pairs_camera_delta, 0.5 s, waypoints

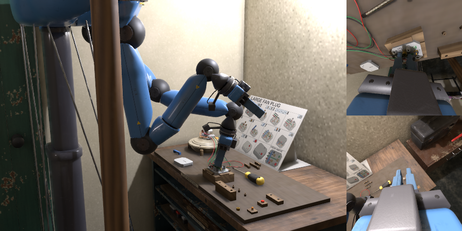R 285 -11 1304, 78 61 13, -1 23 -97, 14. L 184 191 1596, -24 94 25, -14 23 -96, 15. Base. Camera 638, -2 -97 -23

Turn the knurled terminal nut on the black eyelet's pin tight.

R: position x=-1 y=+0 z=+0 | L: position x=+0 y=+0 z=-1 rotation rx=-0.3 ry=-15.6 rz=-3.6 grip=-8 | base forward=+0 left=+0 turn_left=+0.0
